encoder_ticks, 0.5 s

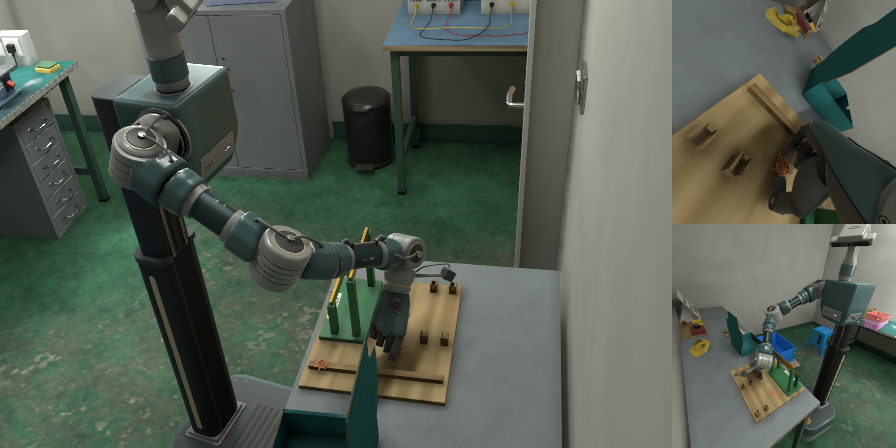R joints 63 8 -101 65 55 -101 139, 517 -52 797, -18 -3 -98, 21 -98 -1, 19, tips 17 23 108, 17 69 108, 6 44 69, -10 40 61, -21 39 55. Torso joints 782. Base. Camera 956 -1072 1938, -38 72 -58, 91 40 -10
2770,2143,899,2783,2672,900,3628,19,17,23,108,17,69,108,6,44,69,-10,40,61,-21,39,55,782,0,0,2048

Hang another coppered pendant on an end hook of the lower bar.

2888,2201,845,3039,2633,879,3526,4,17,34,103,19,57,103,6,44,64,-10,41,57,-21,40,52,782,0,0,2048
